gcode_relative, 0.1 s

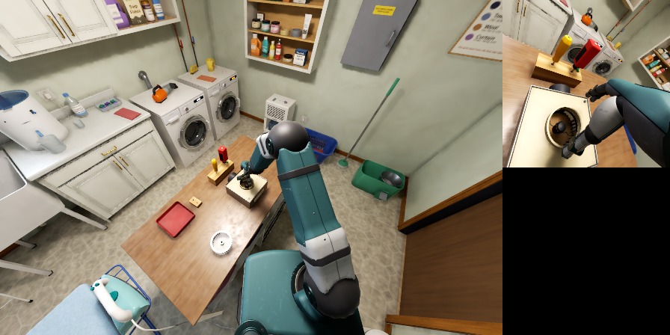R 590 241 173, 0 0 -100, 92 39 0, 96, tips 15 -12 123, 24 106 124, 6 106 125. Base. Camera 16 178 955, 63 4 -78, 6 -100 0

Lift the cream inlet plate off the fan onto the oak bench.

G91 G1 X0.1 Y-0.4 Z-9.6
